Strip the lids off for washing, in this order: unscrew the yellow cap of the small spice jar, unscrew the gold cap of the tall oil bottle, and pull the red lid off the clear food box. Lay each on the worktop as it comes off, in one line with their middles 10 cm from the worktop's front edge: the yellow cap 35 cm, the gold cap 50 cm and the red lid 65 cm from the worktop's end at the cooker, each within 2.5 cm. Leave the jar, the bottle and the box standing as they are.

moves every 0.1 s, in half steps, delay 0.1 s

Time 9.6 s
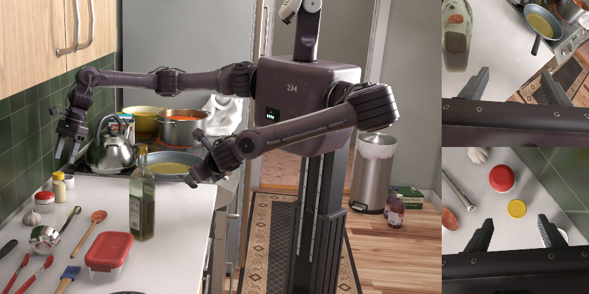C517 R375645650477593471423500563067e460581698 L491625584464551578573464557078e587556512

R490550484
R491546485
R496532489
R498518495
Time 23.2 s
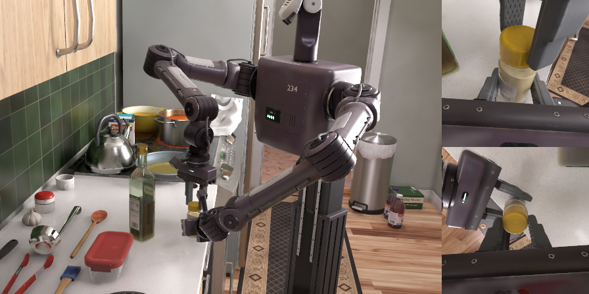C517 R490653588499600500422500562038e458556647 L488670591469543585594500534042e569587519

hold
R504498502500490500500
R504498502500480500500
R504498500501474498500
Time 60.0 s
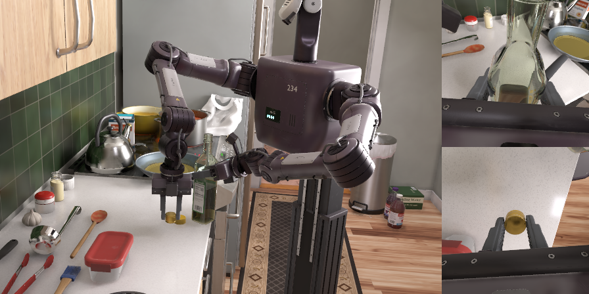C517 R473663580500600501600500505032e460552643 L492637616421537550553500585062e578589515

R510562498498522499500
R504546500
R502536501
R502522501
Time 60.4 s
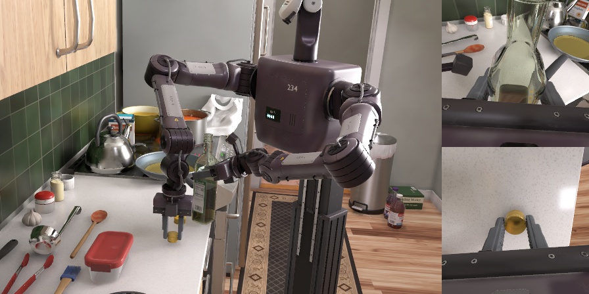C517 R475676580500600500600500491032e460562638 L492637616421537550553500585062e578589515

R504512502
R502506501
hold
hold
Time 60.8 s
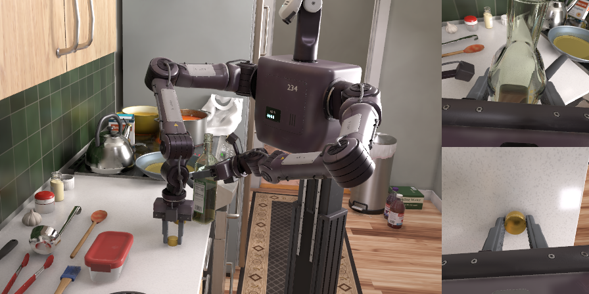C517 R475679579500600500600500491032e460565637 L492637616421537550554500584062e578589515

hold
R502498501500500500530
hold
hold
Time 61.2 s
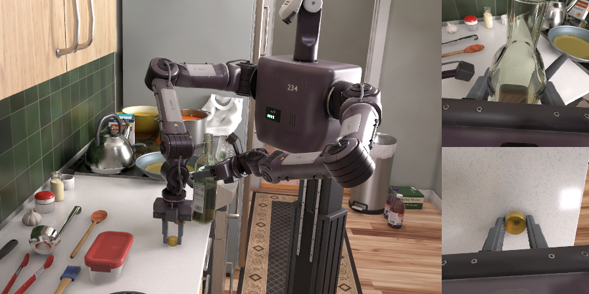C517 R475679579500600500600500491032e460565637 L492637616421537550553500584062e578589515

hold
hold
hold
hold
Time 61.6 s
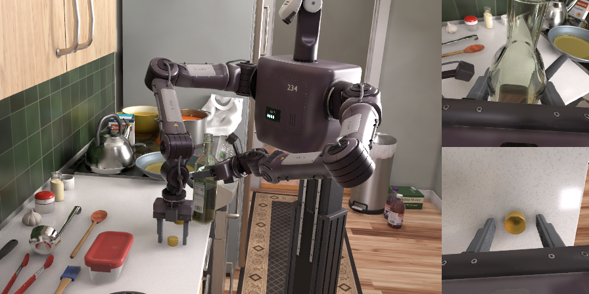C517 R475679579500600500600500491062e460565637 L492637616421537550553500585062e578589515

hold
hold
hold
R501494503
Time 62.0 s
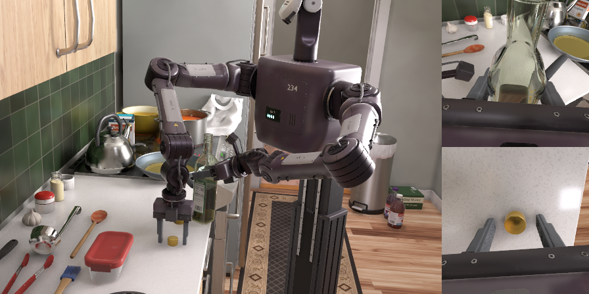C517 R475679579500600500600500491062e460565637 L492637616421537550553500584062e578589515

R501486503
R502472501
R501456503 L502496501
R492446507 L495494496
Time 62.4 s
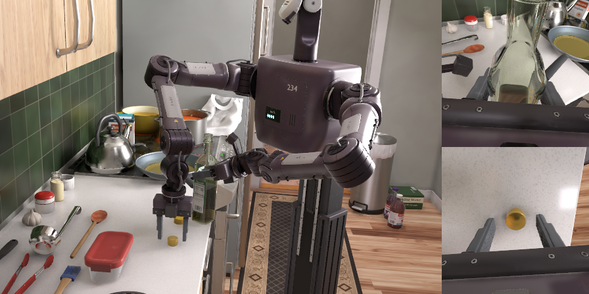C517 R474675579500600500600500491062e460563638 L492637616421537550553500584062e578589515

R474448512 L485490484
R450456523 L470488471
R428466531 L457484460
R415472536 L449480452e499466493
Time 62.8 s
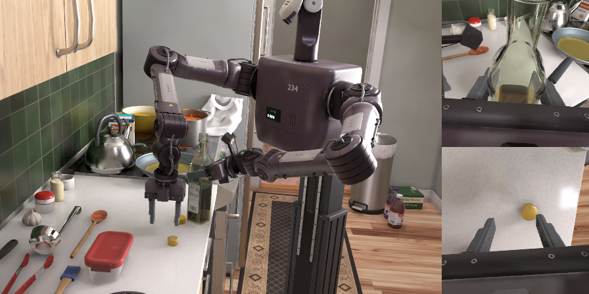C517 R466664583500600500600500491062e458556645 L487635611422537550554500584062e579586515

R410472538e491498544 L448478450e495464497
R411472540e491502538 L446478449
R412474539e492506536 L446480451
R417474537e494510528 L439484456
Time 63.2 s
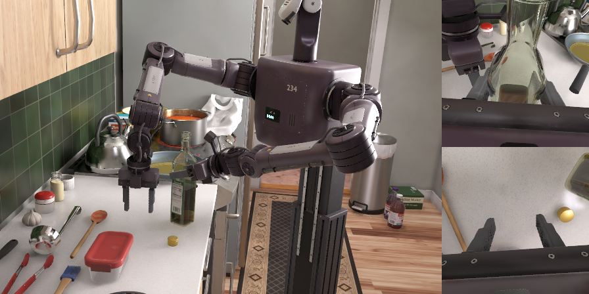C517 R446659591500600500600500491062e456554656 L474631600422537550554500584062e578580514

R422476535e497506516 L428492465
R426478532 L420502474
R430480532 L415510483
R445482523 L426516488
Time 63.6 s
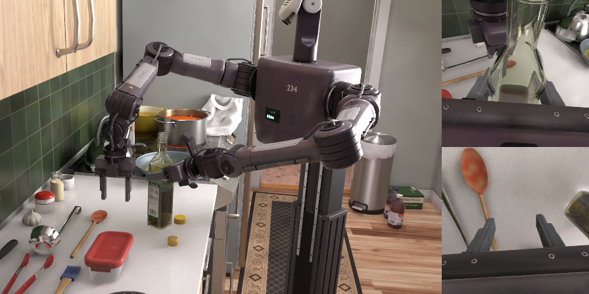C517 R428654598501600500600499491062e455555662 L457632593422537550554500584062e571579516

R464486516 L449520492499500502500
R482488510 L476526495e471512520
R497492503 L495528496e480512515
R504496502 L505522498500500500500e491516509
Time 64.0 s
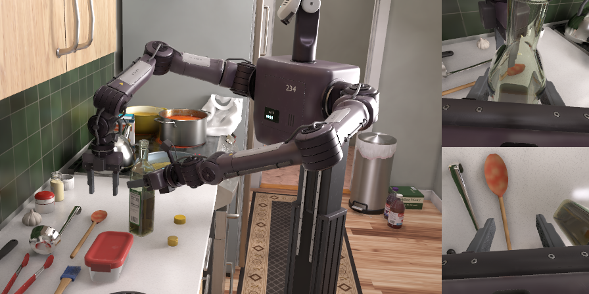C517 R420652601500600500600500491062e455554662 L446637591421536550554500584062e563582521

L506514501
L504504502
L504500502
hold
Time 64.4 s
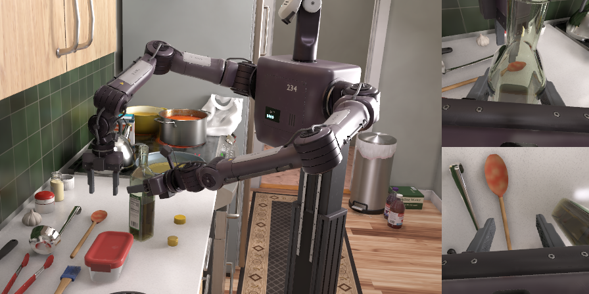C517 R420652601500600500600500491062e455554662 L446640591422537550554500584062e562584522

R504498500 L504500500
hold
R504498500500502500540 L504502500500500500540
R504498500500502500540 L504502500500500500540
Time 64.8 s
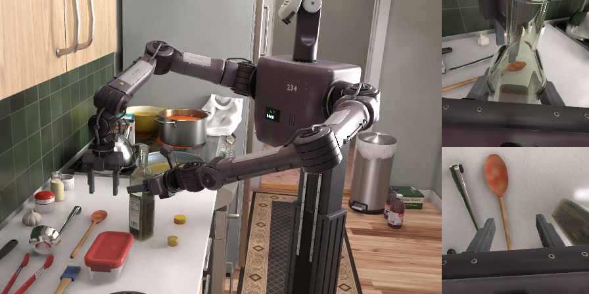C517 R420652601500600500600500491062e455554662 L446640591422537550554500584062e562584522

R503498499500500500540 L504502500500500500540
R502496501502500501540 L504502500500500500540
R504496502502500501540 L504502500500500500540
R504496500499500502539 L504498500502500501534
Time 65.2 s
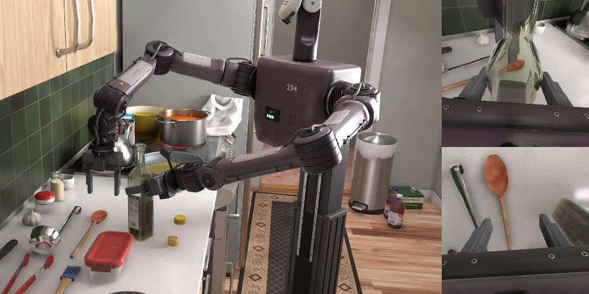C517 R420652601500600501600500490079e455554662 L446641591422537550554500584083e562584522

hold
L503498499500500500500
hold
hold
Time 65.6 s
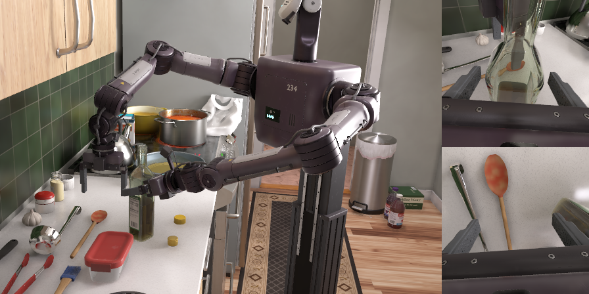C517 R420652601500600500600500490110e455554662 L446641591422537550554500584109e562585522

hold
hold
hold
hold
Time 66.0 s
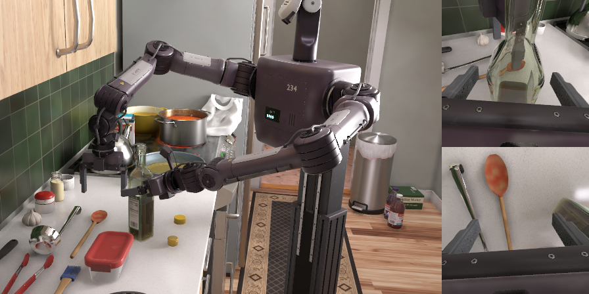C517 R420652601500600500600500490110e455554662 L446641591422537550554500584110e562584522

hold
hold
L507496499
L513492495
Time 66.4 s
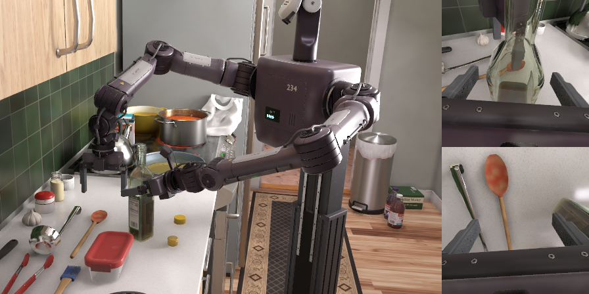C517 R420652601500600500600500490110e455554662 L446641591422537550554500584110e562584522

L524484487
L537476477
R503498499 L547470471
L552468469e546472473
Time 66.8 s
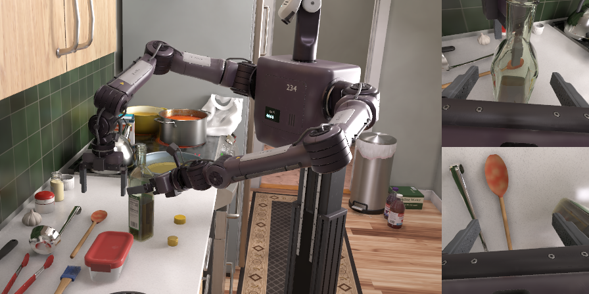C517 R420652601500600500600500490110e455554662 L452637588422537550554500584110e567582519

R500496487498496499500 L557476467
R493494468496494500500 L563490463500500500500
R486492445496490500500 L570508458500498500500
R479490422493488501500 L578526455500496500500e572504483
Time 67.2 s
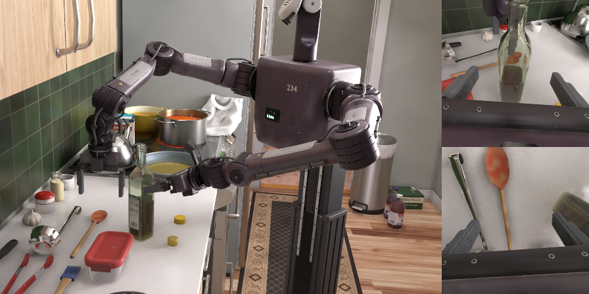C517 R418651596500600498600500494110e455554659 L465634580421537550554500584110e580578513

R485492409491488500500 L582536452e572504487
R497494411493490501500e522530413 L579536448501498503500e572506491
R520500414495496502500e525534421 L574536444503498503500e572508496
R544508419497502501500 L569536441503498503500e569506499
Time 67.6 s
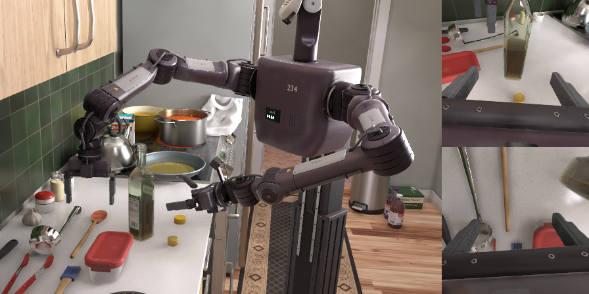C517 R416650577500600493600500502110e459558642 L482642568420536548551500586110e597578510

R558512421497506501500 L565534440502500505500e560508503
R562512423497508501500 L562532436502500505500e555506505
R561512425497508501500 L562534436503500503500e548504507
R560510427497508501500 L558532441503500503500e541506508
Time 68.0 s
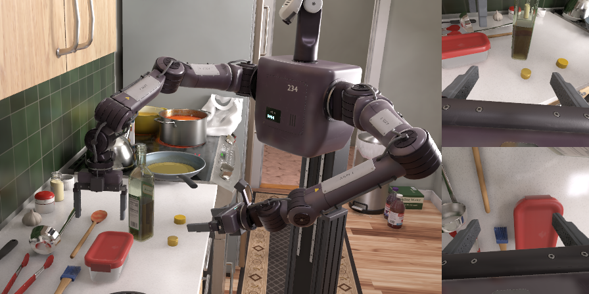C517 R428653559500600492600500497110e465563629 L496649554419532548551500586110e612580510

R550510444500506500500 L546526453503500503500e528506506
R534506465500504500500 L531516470503500503500e514506504
R518502484 L516508485e506502501
Le498502499
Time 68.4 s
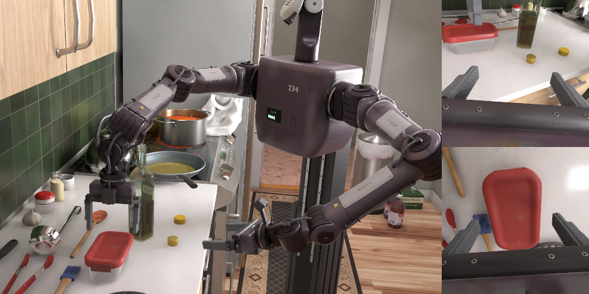C517 R437655546499600491600500493110e473567618 L506654545418529549551500586110e620580512

hold
hold
L501498503
hold
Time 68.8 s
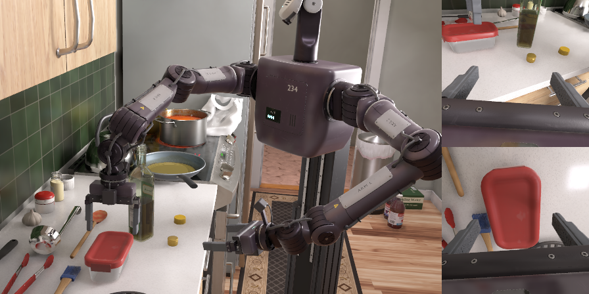C517 R437655546499600491600500493110e473567617 L506655545418529549551500586110e620580512

hold
R502498510 L500498504
R501500512
hold
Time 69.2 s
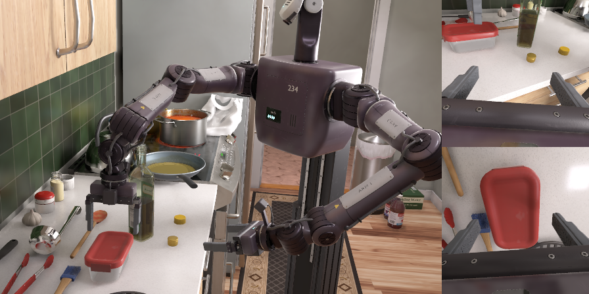C517 R437655546499600491600500493110e473567617 L506655545418529549551500586110e620580512

hold
hold
R503504503
R502512505
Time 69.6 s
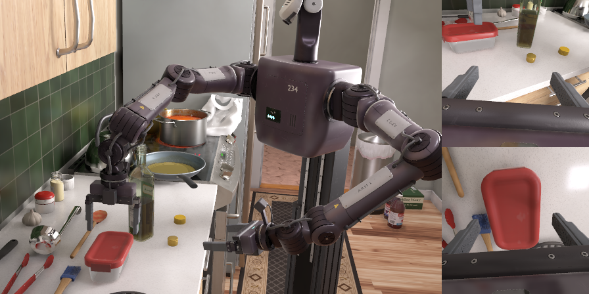C517 R437655547499600491600500493110e473567618 L506654545418529549551500586110e620580512

R500524504
R498536504
R501542503
R502540501
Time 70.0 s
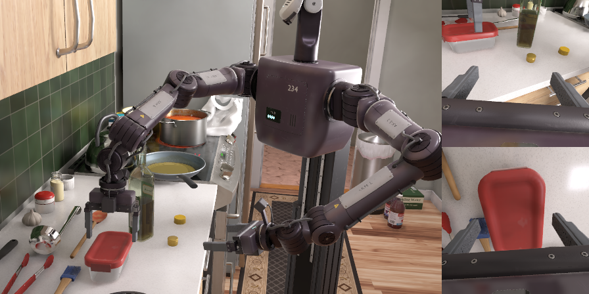C517 R437662546499600491600500493110e475570616 L506655545418529549551500586110e620580512

R501528503
R503514503
R502506505
hold
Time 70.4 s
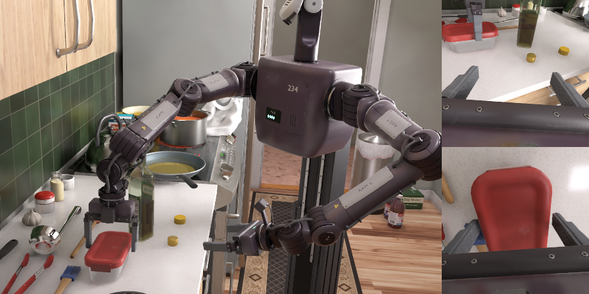C517 R437667545499600491600500493110e478576613 L506655545418529549551500586110e620580512

R503498508500502500500
hold
hold
hold
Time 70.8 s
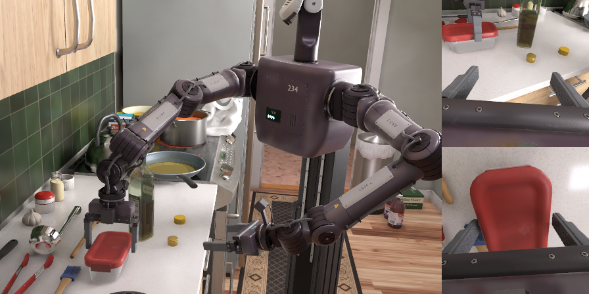C517 R436668545499600491600500492110e479577612 L506654545418529549551500586110e620580512

hold
R502498510
R503498512
hold
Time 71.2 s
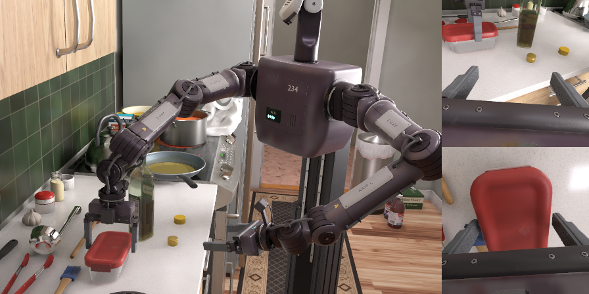C517 R436668545499600491600500492110e479577612 L506655545418529549551500586110e620580512

hold
hold
R504498506500500500460
R504498506500500500460
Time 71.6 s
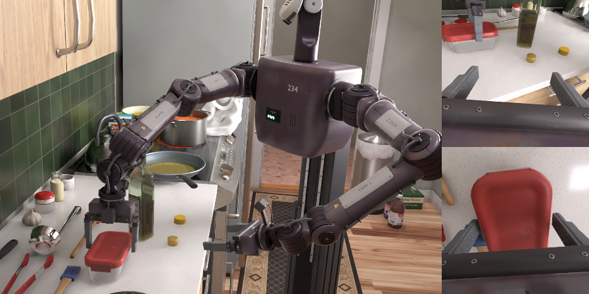C517 R436668546499600491600500492110e478576613 L506654545418529549551500586110e620580512

R504498506497500501460
hold
R502496510500500500460
R503498508500500500490
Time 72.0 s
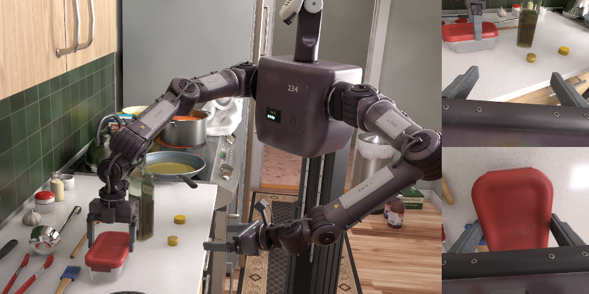C517 R436668546499600491600500492097e477576614 L506655545418529549551500586110e620580512

R504498506500500500490
R504498506500500500490
hold
hold
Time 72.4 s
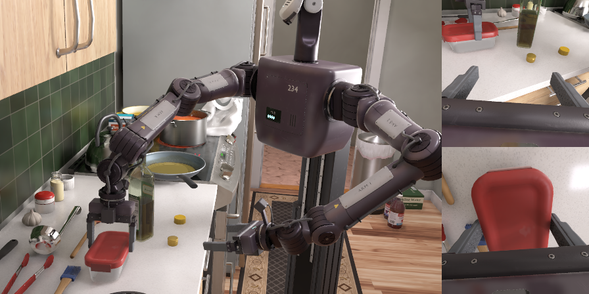C517 R436668546499600491600501492097e477576614 L506654545418529549551500586110e620580512

hold
hold
hold
R505488509
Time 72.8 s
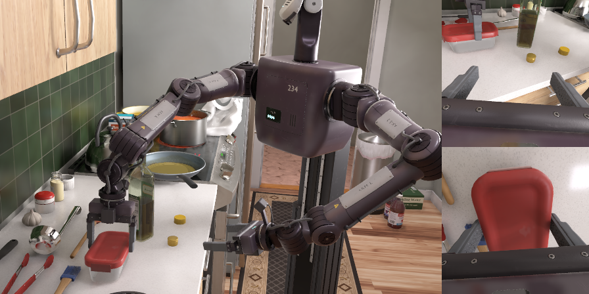C517 R436668546499600491600501493097e477576614 L506654545418529549551500586110e620580512

R507478510
R512464512500496500500 L502502505
R527454519501490498500 L503506508500504500500
R553456529501480498500 L507514510498508499500e491514500
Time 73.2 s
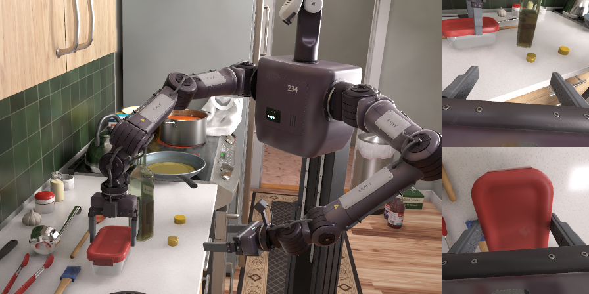C517 R438662546499600491600501495097e474572616 L506655545418529549551500586110e620581512

R577468538500468500500 L509522513498512499500
R593476543500462500500 L511528514500514500500
R600482542501460498500 L512528512500516500500
R603494534501460498500 L519526507500514500500
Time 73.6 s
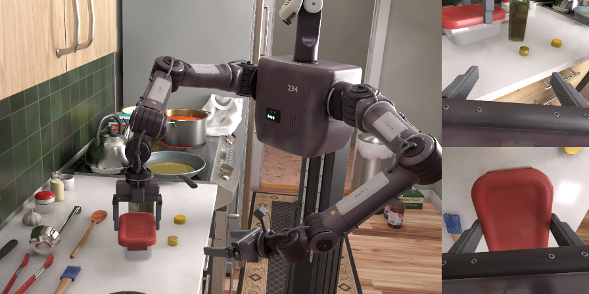C517 R455655554501600491598501519097e465562629 L508660547423530557559500581110e618583512

R606504527501464498500 L526518501500512500500
R606514523501468498500 L535510496500512500500
R606520518500472500500 L539506492500510500500
R607522516500472500500 L541504488498510499500
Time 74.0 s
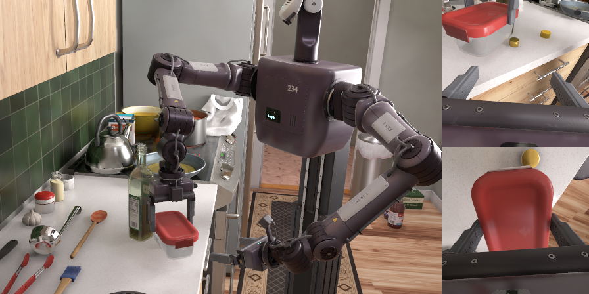C517 R478657559503600492590500544097e463560633 L514664547429529564567500574110e617584512

R606522514501472498500 L542502491498510499500e518498504
R602520514501474498500 L539502492500510500500
R594520515500476500500 L536504493500510500500
R569514512498482499500 L525502494
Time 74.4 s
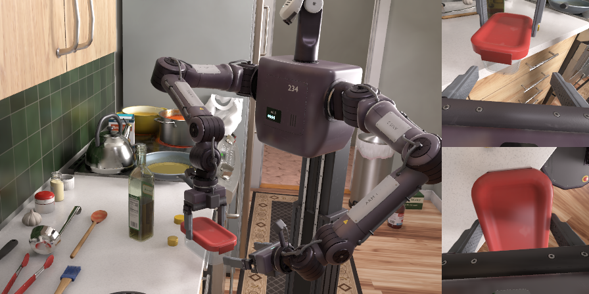C517 R501662562505600493579500562097e466562628 L523665544434530569572500569110e621583513

R541508508499490497500 L516500499500504500500
R517502506501494498500
R505500504500498500500 L501498503
hold
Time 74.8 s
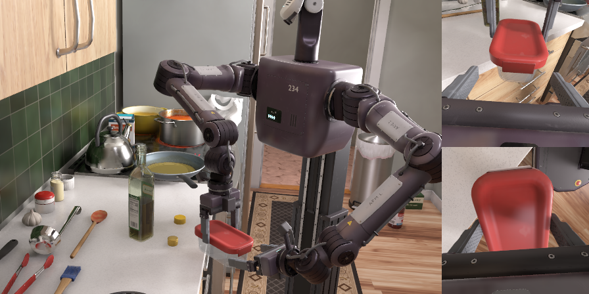C517 R509664563506600494574500568097e468564624 L526666543436530571574500567110e622582513

hold
hold
hold
R499498502
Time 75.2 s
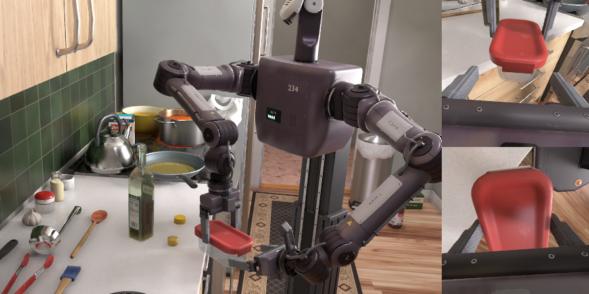C517 R509664563506600493574500567097e468564624 L526666543436530571574500567110e622582513

R498498499 L500498504
R498498499
hold
hold
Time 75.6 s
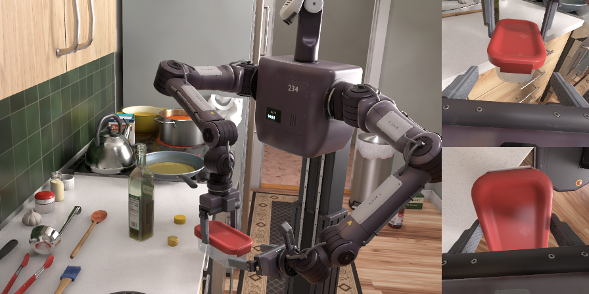C517 R509664562506600494574500567097e468564624 L526666543436530571574500567110e622582513

L493502510
L487504518
L476508529
L466514540
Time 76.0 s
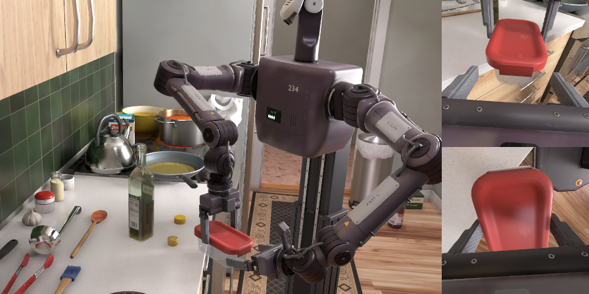C517 R509664562506600493574500567097e468564624 L524667545436530571574500567110e621583513

L464516545
L465516543
L474510532
L485506522
